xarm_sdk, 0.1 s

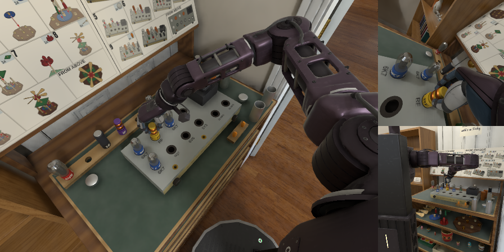R 466 -298 108, 4 0 -100, 89 45 4, 16, tips 12 22 104, 20 50 105, 6 52 105, -9 36 47, -19 35 43. Base. Camera 255 -15 614, 17 -54 -83, -96 -29 -1
arm.set_servo_cartesian([465.8, -297.9, 108.4, 177.7, 0.9, 116.8])
arm.set_gripper_position(172)
arm.move_thumb(11.6, 22.5, 104.3)
arm.move_index(20.2, 50.3, 105.3)
arm.move_middle(5.7, 52.5, 105.3)
arm.move_ring(-9.0, 35.9, 47.0)
arm.move_little(-18.5, 35.3, 43.1)
base.move(0.0, 0.0, 0.0)

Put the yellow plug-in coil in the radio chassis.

arm.set_servo_cartesian([464.3, -298.0, 96.0, 178.3, 0.7, 116.8])
arm.set_gripper_position(14)
arm.move_thumb(14.6, 44.5, 96.8)
arm.move_index(18.2, 41.3, 101.8)
arm.move_middle(4.7, 42.0, 100.5)
arm.move_ring(-9.2, 36.0, 46.6)
arm.move_little(-18.2, 35.4, 43.1)
base.move(-0.1, 0.0, 0.0)
